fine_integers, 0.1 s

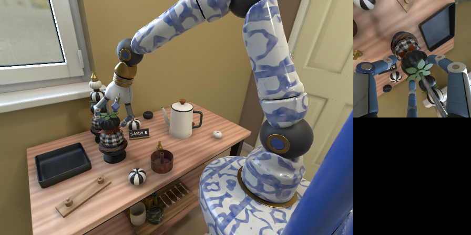R 525 265 952, 33 19 -93, 80 46 38, 74, tips 0 -45 147, 39 23 147, -39 23 147. Base. Camera -49 442 1258, 68 -56 -47, -62 -78 4
52536,26493,95206,14591,25149,4986,7449,0,-4494,14657,3935,2262,14656,-3915,2301,14652,0,0,0

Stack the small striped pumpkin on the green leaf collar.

52468,26496,95542,14596,25154,4977,7478,0,-4486,14678,3912,2269,14680,-3898,2314,14662,-4,9,-1
